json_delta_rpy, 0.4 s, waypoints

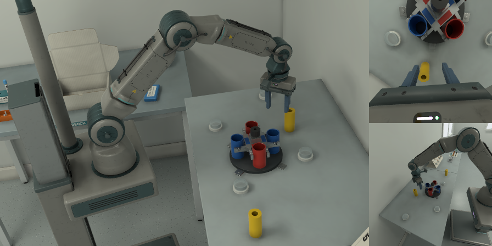R 649 -24 983, -1 1 -100, -68 74 1, 55. Base. Camera 30 -1281 1976, 17 78 -60, 95 -30 -11

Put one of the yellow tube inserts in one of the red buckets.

{"arm": {"position": {"x": 55.0, "y": 15.9, "z": -13.9}, "rotation": {"roll": 0.1, "pitch": -0.6, "yaw": -8.3}}}
